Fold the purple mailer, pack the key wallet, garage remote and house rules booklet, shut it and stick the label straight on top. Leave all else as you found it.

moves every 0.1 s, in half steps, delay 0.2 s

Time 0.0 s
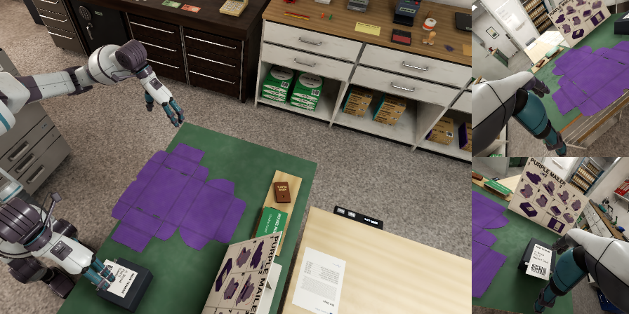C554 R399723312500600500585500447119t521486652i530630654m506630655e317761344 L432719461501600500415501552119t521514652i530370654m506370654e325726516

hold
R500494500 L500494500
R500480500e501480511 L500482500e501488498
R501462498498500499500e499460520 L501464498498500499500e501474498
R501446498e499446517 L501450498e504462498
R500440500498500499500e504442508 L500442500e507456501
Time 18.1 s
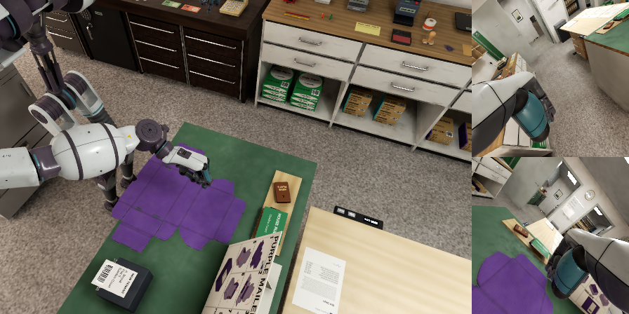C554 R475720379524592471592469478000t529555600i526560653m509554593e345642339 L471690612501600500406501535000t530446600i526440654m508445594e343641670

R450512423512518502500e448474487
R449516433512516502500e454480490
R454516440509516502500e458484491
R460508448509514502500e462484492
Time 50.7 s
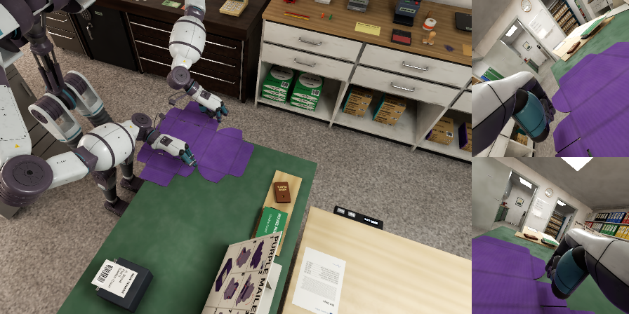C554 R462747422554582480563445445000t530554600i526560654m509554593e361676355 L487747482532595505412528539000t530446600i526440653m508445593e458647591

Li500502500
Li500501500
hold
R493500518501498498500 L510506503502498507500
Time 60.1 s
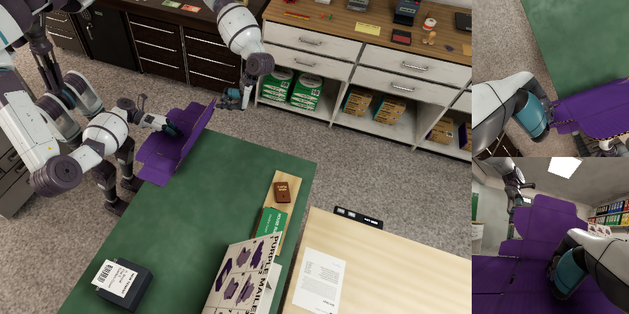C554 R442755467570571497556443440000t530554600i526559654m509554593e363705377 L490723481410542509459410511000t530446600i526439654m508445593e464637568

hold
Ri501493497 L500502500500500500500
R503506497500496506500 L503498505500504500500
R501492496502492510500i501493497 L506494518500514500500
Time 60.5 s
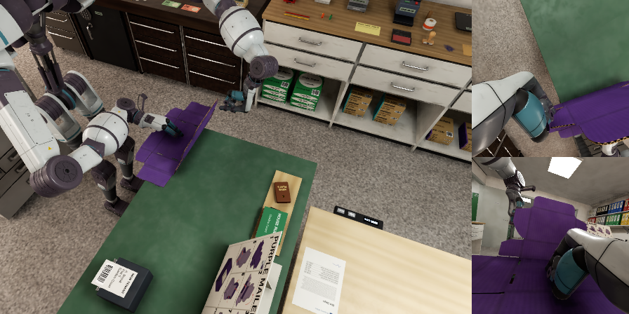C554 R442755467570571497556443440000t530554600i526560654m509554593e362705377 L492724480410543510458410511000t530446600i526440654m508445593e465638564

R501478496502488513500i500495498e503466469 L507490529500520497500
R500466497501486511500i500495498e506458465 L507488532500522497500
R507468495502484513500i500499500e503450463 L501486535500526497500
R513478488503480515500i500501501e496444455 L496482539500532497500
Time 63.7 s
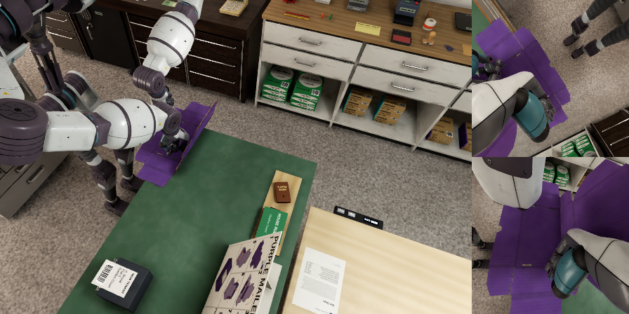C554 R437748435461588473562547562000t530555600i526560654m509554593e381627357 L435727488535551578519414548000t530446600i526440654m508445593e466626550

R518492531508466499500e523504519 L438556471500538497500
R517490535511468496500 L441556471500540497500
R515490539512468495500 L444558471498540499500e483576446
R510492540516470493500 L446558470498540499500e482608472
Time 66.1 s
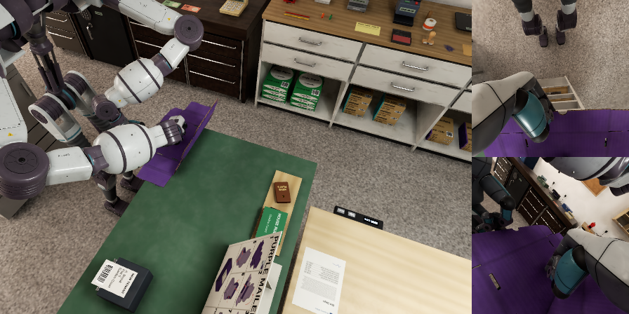C554 R446753461518597518496483598000t530555600i526558653m509554593e368662353 L412761465588548505547412510000t530446600i526440654m508445593e455672528

R497518500501496496500i500502501 L519440490508490499500
R498520499498496499500i499503501 L531446485507490501500
R498520499498496499500 L544454479506492500500i501505498
Ri499502501 L553464477504494498500i501507498
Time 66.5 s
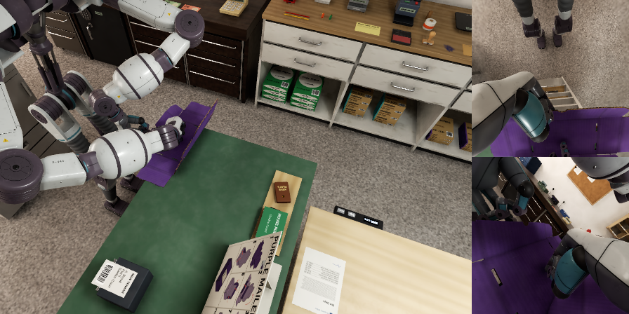C554 R446753461523595522491479597000t530555600i526558653m509554593e363666352 L414751464587548511548412507000t530446600i525435655m508445593e457667527

R499518502498498499500 L560478475503496500500
L563494475i501506498
L563512475i501506498
Ri500501500 L550518482501500498500
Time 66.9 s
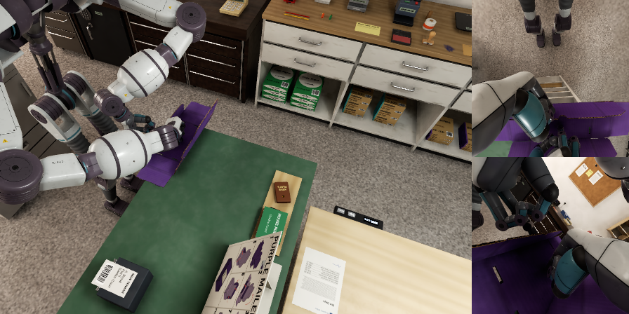C554 R446753461524594523489479597000t530555600i526558653m509554593e363667352 L423745460586549515548413506000t530446600i526439654m508445593e459661528

L529512491i500503499
R498518499i500501500 Li500501499
L511500496
Ri499502501
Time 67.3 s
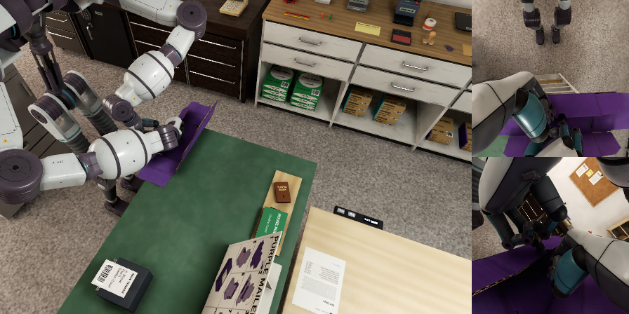C554 R446753461524594523489479597000t530555600i526558653m509554593e363667352 L430747458586548515548413505000t530446600i526443653m508445593e460660529

Ri499503501
Ri499502501 L508502496i500499500
Ri500501500
hold
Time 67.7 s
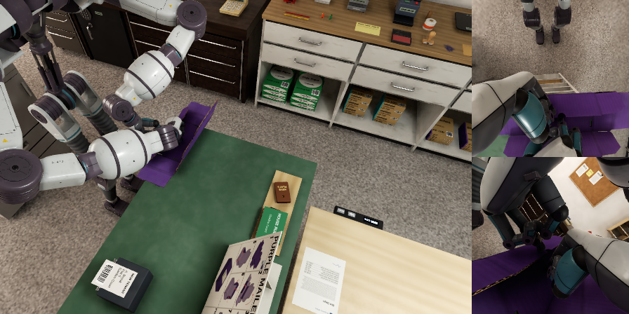C554 R446753461524594523489480597000t530555600i526558653m509554593e362667352 L430747458586548515548412505000t530447600i526443653m508445593e460660529

hold
Li499498501
Ri500499500
hold
Li499497501
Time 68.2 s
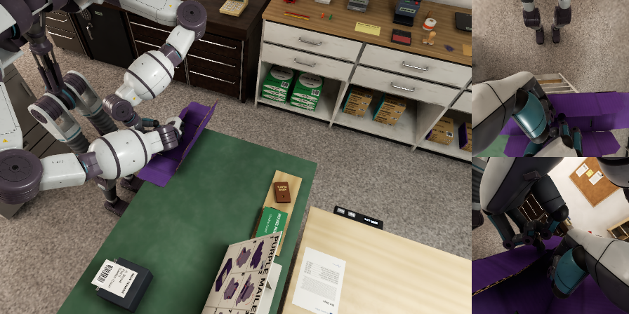C554 R446753461524594523489479597000t530555600i526558653m509554593e362667352 L430747458586548515548412505000t530447600i526443653m508445593e460660529

Ri501496498
Li499497501
Ri501495498 Li499496501
Ri501496499
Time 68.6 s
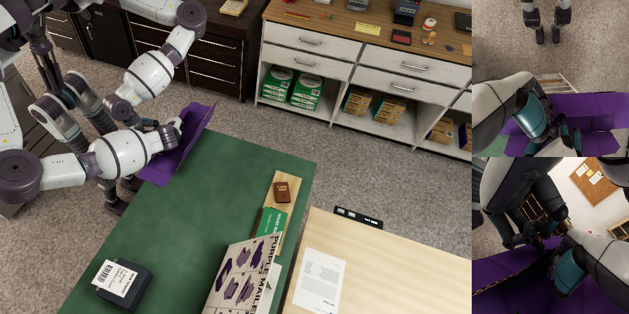C554 R446753461524594523489479597000t530555600i526558653m509554593e362667352 L430747458586548515548412505000t530446600i526442653m508445593e460660529

hold
Ri501494498
R498518499499498502500i500497498 Li499495501
Ri500497498
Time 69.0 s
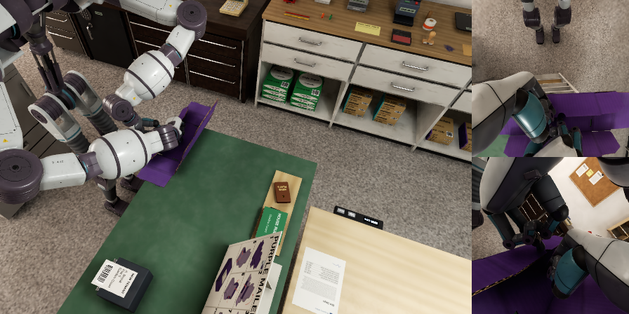C554 R446753461524594523489480597000t530554600i526557653m509554593e362667352 L430747458586548515548412505000t530447600i526442653m508445593e460660529

Ri500498499 Li499494502
hold
Ri500499499
Ri501496498
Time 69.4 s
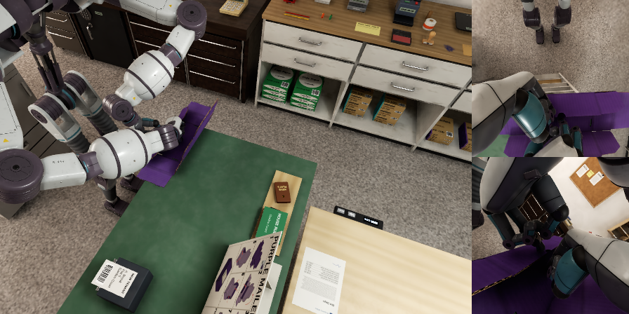C554 R446753461524594523488479597000t530555600i526557652m509554593e363667352 L430747458586548515548412505000t530446600i526441653m508445593e460660529

Li499494501
Ri500498499
Ri500497499
Ri501496498 Li498493502
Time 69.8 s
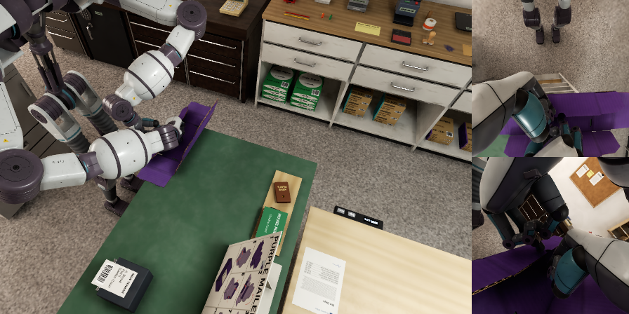C554 R446753461524594523488479597000t530555600i526557652m509554593e363667352 L430747457586548515548412505000t530446600i526441653m508445593e460660529

Ri501495498
Ri501493497
hold
Ri501492497
Ri502491496 L500500500
R498518496497500500500i502490495 L486492507i498493502
Ri502488494 L473488511
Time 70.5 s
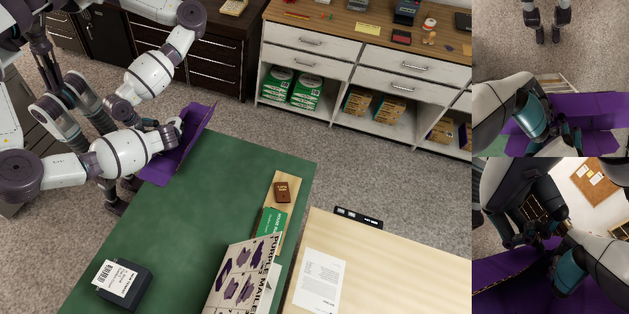C554 R446753461524594523488479597000t530555600i526556652m509554593e363667352 L430747457586548515548412505000t530446600i526441653m508445593e460660529

L463490513i499495501e499500492
R496520492499500502500 L457494516502500501500i499498500e496502489
Ri500492496 L456496518
Ri500492496 L463498513i499498500
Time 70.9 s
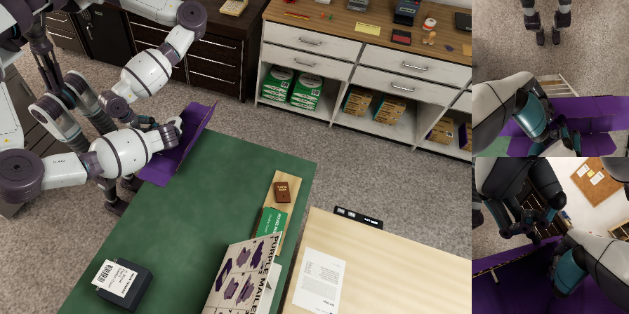C554 R446753462525594522488480597000t530555600i529551650m509554593e363667352 L425745460586548515548412506000t530446600i525436655m508445593e460660529

Ri500494497 Li499500500
Ri502493497 L497502500i500501500
hold
Li500501500
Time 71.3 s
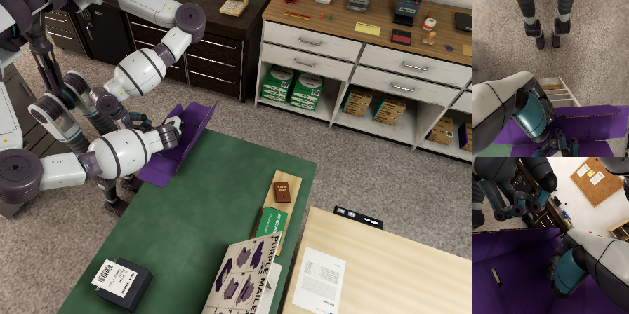C554 R445753461524594522488480597000t530554600i528548648m509554593e363667352 L418744462586548515548413505000t530446600i526439654m508445593e459661527

Li500501500
hold
Ri502493497 L504502498
Ri502494497
L503502497
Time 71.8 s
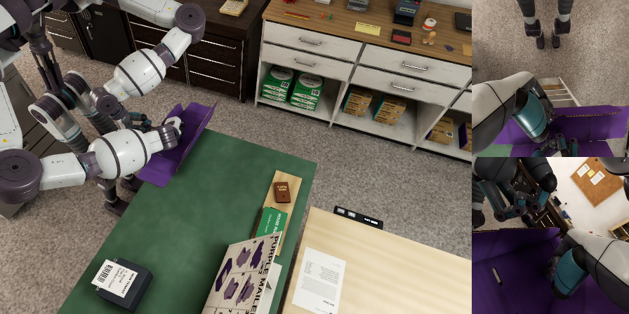C554 R445753461524594522488480597000t530553600i528548649m509554593e362667352 L418744462586548515548412505000t530446600i526440654m508445593e459661527

Ri501495497
Rt500502499i501497498
R503514497i500499499 L504502501500500503500
R501504498500498503500i499500500 L505504507499498510500
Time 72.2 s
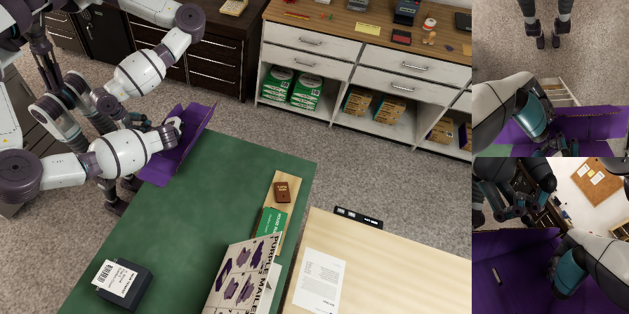C554 R445753461524594522488480597000t530553600i528548649m509554593e363667352 L418744462586548515548413505000t530446600i526440654m508445593e458661526

R500490497499496504500i498501501 L504506514497496519500
R503474500499494504500i499500500e513480500 L504506517498494524500
R503464503499494504500i499502501 L506506521498494527500
R503464503498494506500i499504501 L509506526497494531500
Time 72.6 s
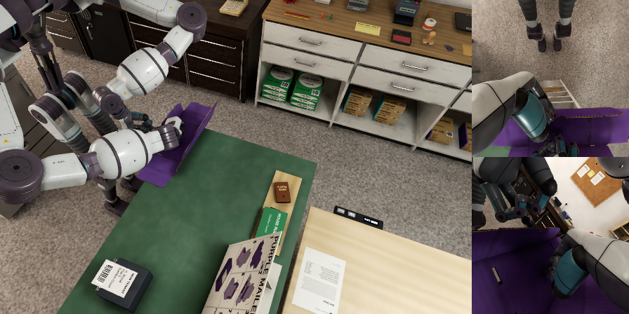C554 R445753460523595522487480597000t529554600i527551650m509554593e363666352 L418745463582554516554416506000t530446600i526440654m508445593e460662531

R502468501498496509500i499505502 L514506530493494536500
R503468500499496507500 L521504534490494539500
R503474500499496504500t500501500 L523502538489496541500
R503480500499496504500i500501501 L523500543488498539500
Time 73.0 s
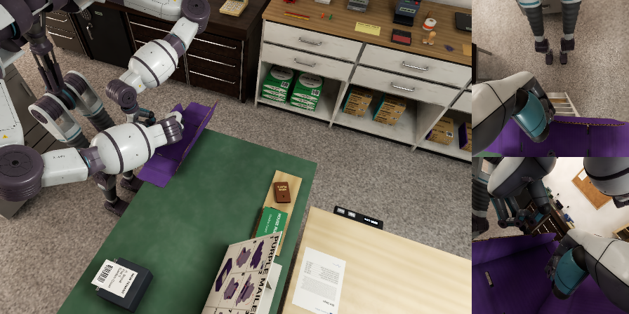C554 R446745461518596522484481597000t529554600i527555652m509554593e366662352 L419746468568571517570430511000t530446600i526440654m508445593e461661547

R503484500 L522498548485498537500
R500490500499498502500e507488501 L523496553480498536500
R500496500i500501500e506490500 L523496559477500533500
L525496563474500531500
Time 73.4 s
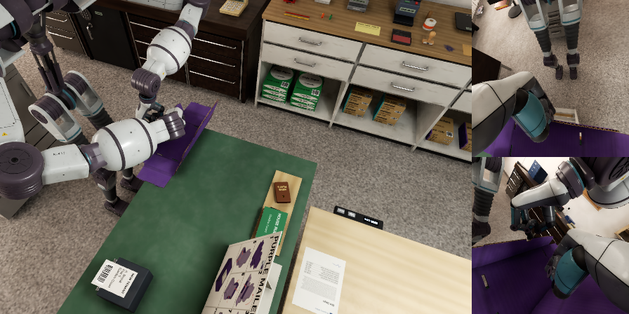C554 R446740460515596522482481597000t529555600i526558653m509554593e367659352 L423747477546588511586453518000t530446600i526440654m508445593e459660572

R498506499501500498500 L522500566471498528500
R500508497i499501501 L521502568468498523500
R498514496501500496500 L517504567465496517500e428488631
R497520497501500496500 L515510565463496513500
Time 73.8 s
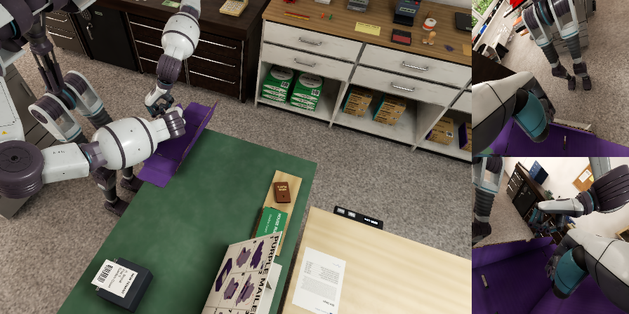C554 R446740460516596521482482597000t529555600i526559653m509554593e367658352 L427746489525597494594477525000t530446600i526440654m508445593e451659601

R494524498502500494500 L516514561461494509500
R495528496502500494500 L518518552461492506500
R497530497502500494500 L519518542463492503500
R498522499 L511514525476494501500
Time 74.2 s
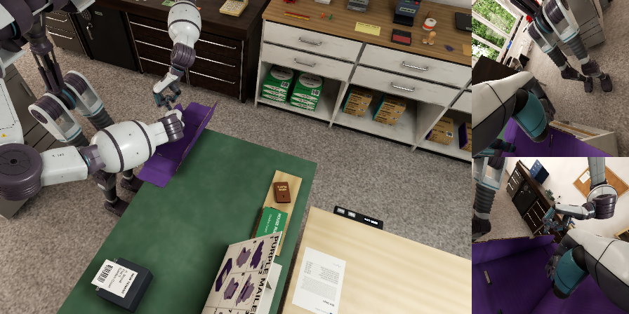C554 R446743460519596523481481596000t529555600i526560654m509554593e366661352 L431747501517594469595494532000t530446600i526440654m508445593e435657626

hold
R500502497 L501502498
hold
hold
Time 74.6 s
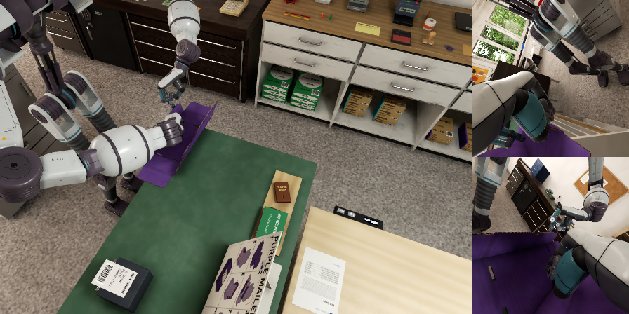C554 R446747460521595524481481596000t529555600i526560654m509554593e364664352 L433749506518587454593500537000t530446600i526440654m508445593e425656637

hold
L499500502
R499500502 L496500502
hold
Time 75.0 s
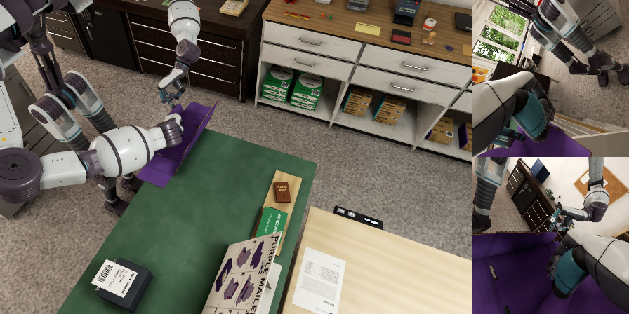C554 R446747459521595524481480596000t529555600i526560654m509554593e364664352 L433749506518587454593500536000t530446600i526440654m508445593e425656636

L500500500
hold
L500500500
R500510500501500498500 L504502498496498499500
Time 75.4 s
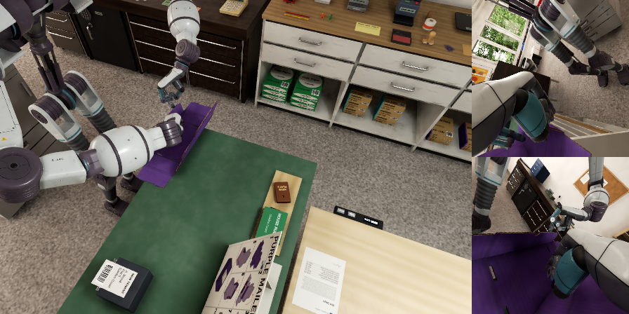C554 R446747459521595524481480596000t529555600i526560654m509554593e364664352 L433749506518587454593500536000t530446600i526440654m508445593e425656637

R500524500501502496500e499508502 L513506498487496500500
R500536500 L518510497480496502500
R500536500501500496500 L521510497477496502500
R500530500501500496500 L533510492481498507500
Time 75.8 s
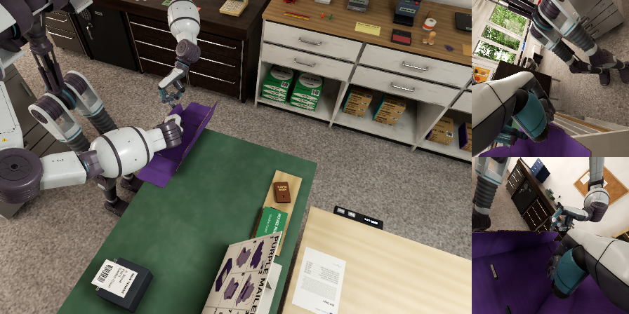C554 R446748459522595524480480596000t529555600i526560654m509554593e363665352 L434749506518586452593501537000t530446600i526440654m508445593e424657637

L552510482481502516500e515528476
L563506469486506525500e536536452
R501514498500498500500 L559500461494512532500i500501500
L546494455503516534500
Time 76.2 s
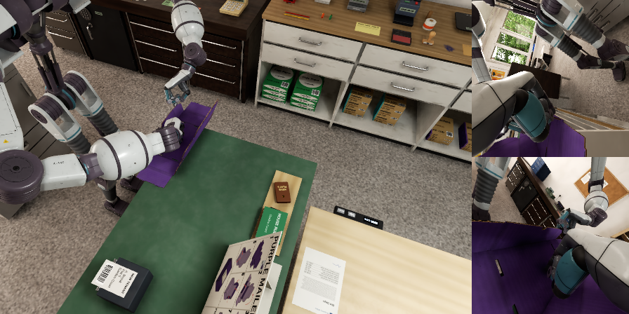C554 R446753460525594525481480596000t529555600i526559653m509554593e362668352 L441751504514578440592512537000t530446600i526440654m508445593e424661636

L531492451510516532500
L518492447517516530500
L508496447522518527500e559516406
L498498446525518526500e557510404
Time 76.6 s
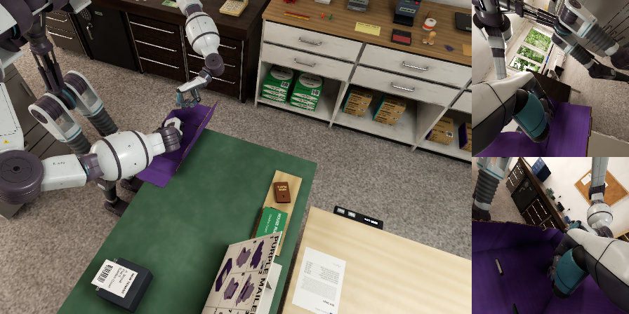C554 R446753460525593525480480596000t529555600i526559653m509554593e362668352 L449750495490579439590534529000t530446600i526441654m508445593e434669622

L487500444528514526500e549512408
R500514497498500499500 L467506449526508525500e532516425
L450510457522502521500e516516450
Ri500499500 L454508471514500514500
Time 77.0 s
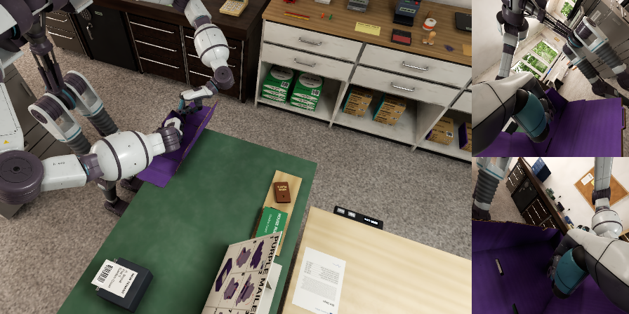C554 R446753460525593525480479596000t529555600i526559653m509554593e362668352 L448750485467583454584547525000t530446600i526441653m508445593e445672603

L473506488
Ri500498499
Ri500499499
hold
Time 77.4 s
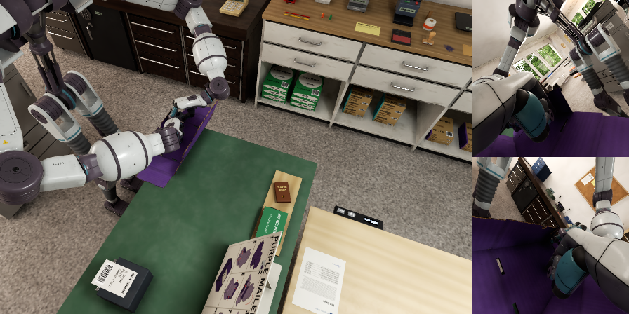C554 R446753459526593525480480596000t529555600i526560654m509554593e362668352 L439752479458583464579553529000t530446600i526441653m508445593e447675595

Ri500501500 Li500499500
hold
Ri500502500
L515498504i500498501
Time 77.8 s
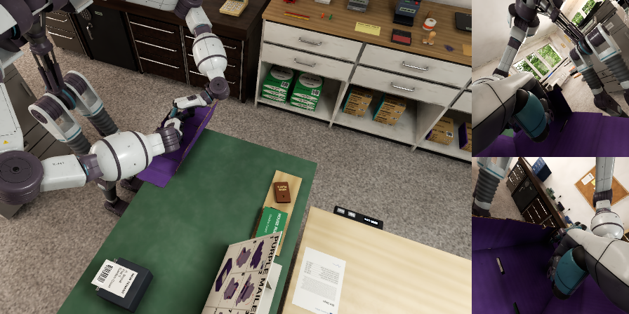C554 R446753459526593525480480596000t529554600i526559653m509554593e362668352 L439752479458583464579553529000t530446600i526441653m508445593e447675595

Ri500502501 L534494513500502497500
Ri500503501 L546492523498504493500
L544494532495504490500e503480515
Ri500501500 L534496540493502489500i499500500
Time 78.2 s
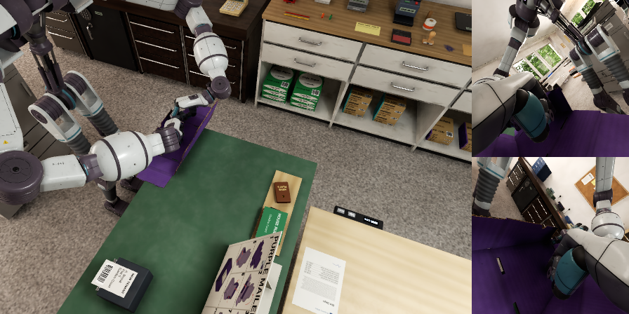C554 R446753459526593525480480596000t529554600i526559653m509554593e362668352 L441751480458583464579553529000t530446600i526441654m508445593e447674596

L525496545493500486500i500501500
L513488543493500486500
Ri499503501 L504470535493500486500
L501466524496500489500
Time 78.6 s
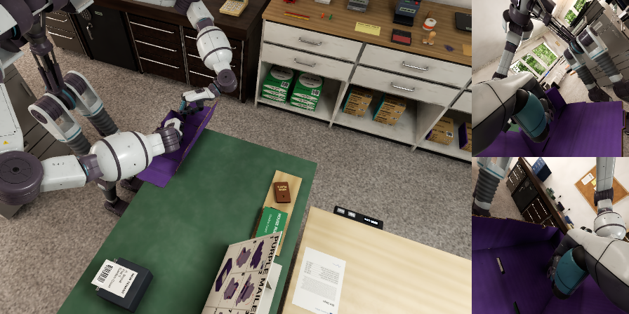C554 R446753459526593525480480596000t529554600i526559653m509554593e362668352 L450750488464585461584547526000t530446600i526440654m508445593e446671601

hold
Ri500502500 L500498503
hold
hold
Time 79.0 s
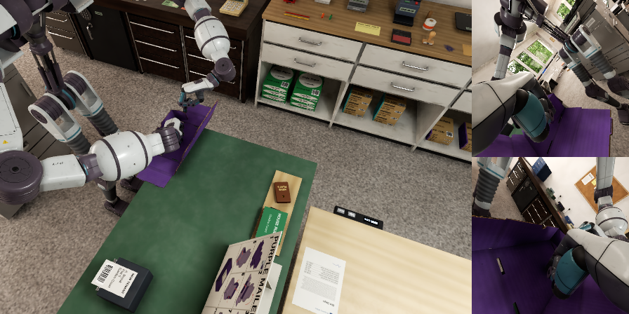C554 R446753459526593525480480596000t529554600i526560654m509554593e362668352 L450744494471586458588541524000t530446600i526440654m508445593e444667609

Ri499503501
L504500501
R500514500499502502500 L518498510510490495500e502478510
R502514501499504502500i500502501 L533494520521480491500
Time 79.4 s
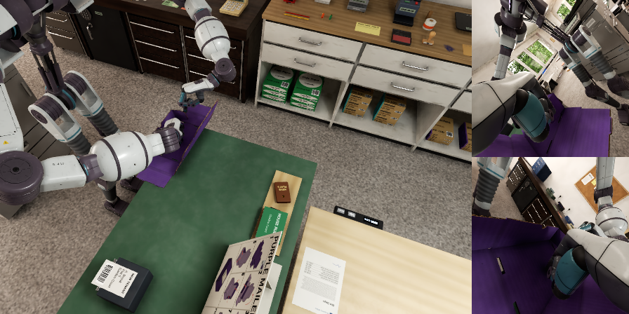C554 R446753459526593525480480596000t529554600i526560654m509554593e362668352 L450745493471586458588542524000t530446600i526440654m508445593e444667609

R502514501499504502500 L543492526527474489500i500501500
R502514501500502503500 L543496526528472492500
R502514501499502504500i500501500 L544496522526472494500i499500500
Ri499500500 L544496519528472495500
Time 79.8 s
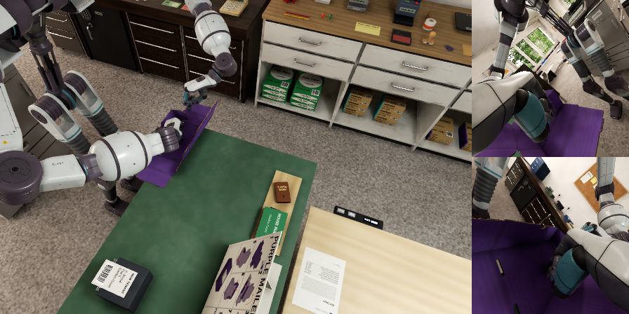C554 R446753459526594525482480596000t529555600i526560654m509554593e362668352 L456744497479592466586534539000t530446600i526440654m508445593e444661612

Ri500501500 L543496518529472496500
R501514498499502502500i499503501 L541498516528472498500e510468498
Ri500502500 L542498512527472499500i500501500
R500514500499502502500 L543500511526472501500
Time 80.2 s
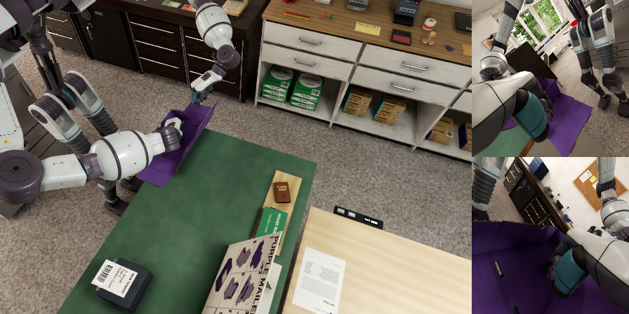C554 R446753460524594524483480596000t529555600i526559653m509554593e362668352 L465743502488598482576521561000t530446600i526440654m508445593e444656615

L539504510526472504500
R500512500499502502500i499503501 L539504507527472505500
L540504502527472505500
L538506501526472506500
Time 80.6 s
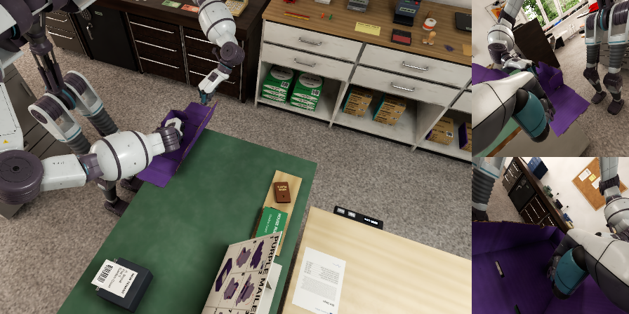C554 R446753459524594524484480597000t529554600i526559653m509554593e362668352 L473743506489599499562508578000t530446600i526441654m508445593e446651613

L537506497525470505500i500501500e519484471
R502514501499502502500 L535508496525470508500e520484467
Ri500501500 L532508490525470508500i500501500e521488463
L530512486523470509500i500500501e521494460
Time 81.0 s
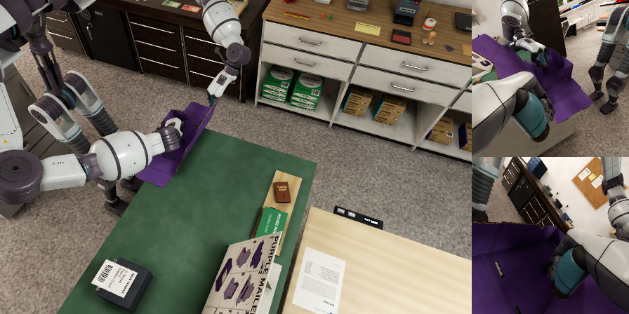C554 R446753459523594524485480597000t529554600i526560654m509554593e362667352 L481744507482597514544495590000t530446600i526440654m508445593e450648607

L528510479523472509500
R500512500499500502500i499503501 L525512477523472509500
R500512500500502503500 L520512470523470509500
L514514468523470509500
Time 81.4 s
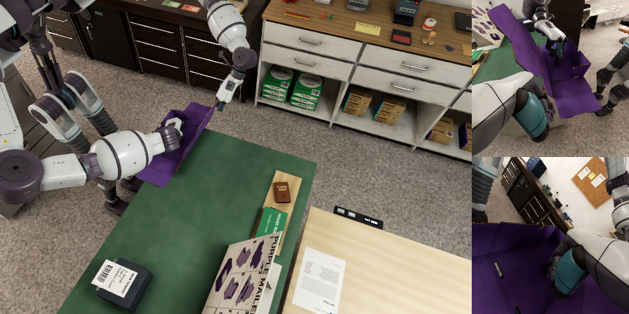C554 R446753459523594523486480597000t529554600i526559653m509554593e363667352 L486745505472593524527483595000t530446600i526440654m508445593e454647598

L511512462523472509500
L509512458523472509500e519496440
R500514500500502500500 L507514458522472511500e518496439
Ri500502501 L504514459522470511500
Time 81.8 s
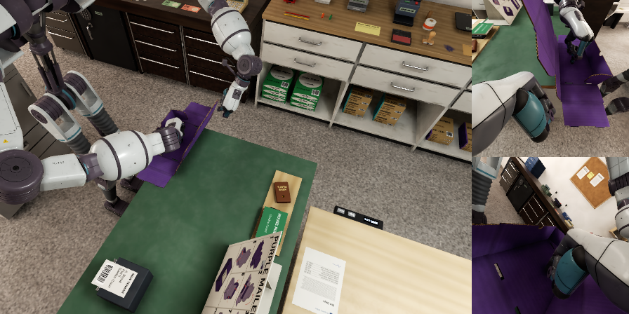C554 R446753459522595523487479597000t529554600i526560654m509554593e363667352 L489747498457584533506467594000t530446600i526440654m508445593e459647588

R500514500500502500500 L500514463521470512500
R500514503501502498500i500501500 L499514465521470512500
R500514500503502500500 L498514472521470512500
L493514478520468514500
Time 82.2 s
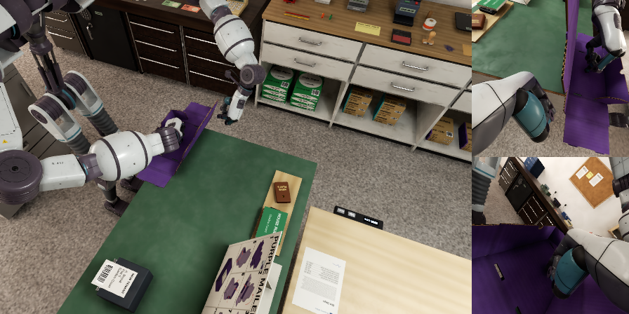C554 R446753459523594524488479597000t529555600i526560654m509554593e362667352 L489749490443574535491452587000t530446600i526440654m508445593e462647575

R501514498503502500500i499504501 L488512492518468513500
R500514500i499504501 L485512506515468513500e501498508
R500514500501504498500 L483510514515468513500e499494517
R502514501503504500500i500499500 L481512516515466513500e496498523
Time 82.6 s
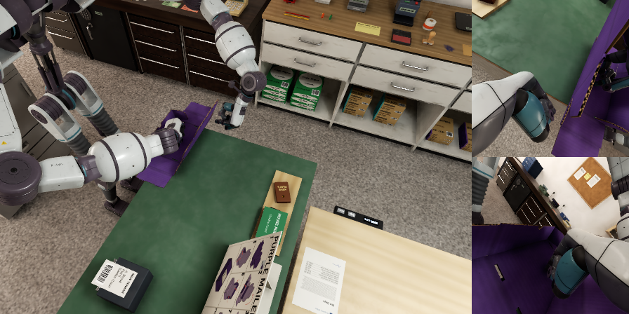C554 R446753459523594526488476596000t529555600i526561654m509554593e360669352 L486752485428563530478438576000t530446600i526440654m508445593e462650570

R500516500504504498500i499505502 L476508519512464510500e492494540
R500516500506504500500i500499500 L466506524509464508500e489488556
R500516500506504500500i500501500 L462498523505464504500e487480571
R500514500506502500500i500498499 L460492516503464500500
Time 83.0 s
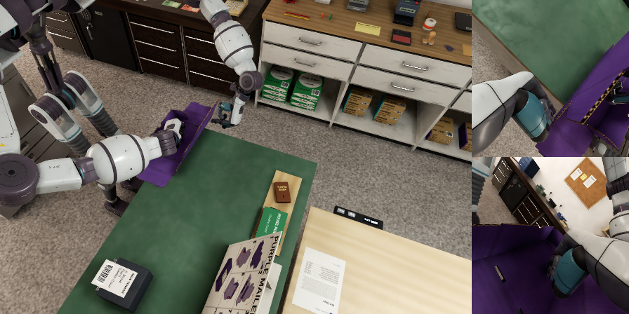C554 R446753459525593528491474596000t529555600i526560654m509554593e358670351 L481753487417553517467429562000t530446600i526440654m508445593e462649575

R501514498507502498500i500497499 L458492512502464494500
R501516498508504499500i500498499 L463486503500466487500
R501516498508504499500 L464488499499466483500
R500516497507502501500i500497499 L467490496498468480500i500501500
